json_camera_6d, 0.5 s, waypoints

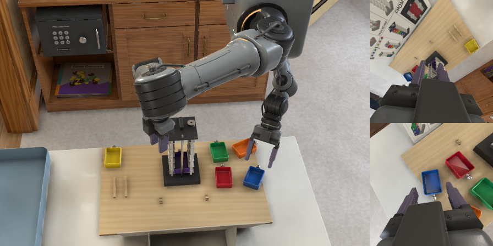R 263 134 1786, -27 95 14, -91 -30 27, 74. L -79 65 1540, -2 70 72, -63 -56 54, 32. Base. Camera 1449, 1 -70 -72
{"right": {"position": [0.263, 0.134, 1.786], "rotation": [-0.303, 0.049, -0.952, -0.913, -0.300, 0.275], "gripper": 0.074}, "left": {"position": [-0.079, 0.065, 1.540], "rotation": [-0.777, 0.442, -0.448, -0.629, -0.563, 0.536], "gripper": 0.032}, "base": [0.000, 0.000, 0.000]}

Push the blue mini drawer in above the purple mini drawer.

{"right": {"position": [0.263, 0.168, 1.822], "rotation": [-0.302, 0.049, -0.952, -0.914, -0.299, 0.275], "gripper": 0.074}, "left": {"position": [-0.079, 0.065, 1.540], "rotation": [-0.777, 0.442, -0.448, -0.629, -0.563, 0.536], "gripper": 0.032}, "base": [0.000, 0.000, 0.000]}
